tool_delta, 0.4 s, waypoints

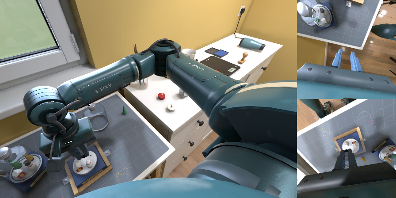R -198 400 183, -1 100 0, -88 0 -48, 11. L -396 333 12, 0 100 0, 64 0 -77, 26. Base. Camera 530, 0 69 72, 100 0 0

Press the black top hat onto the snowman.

R502506516499500500489 L500500500
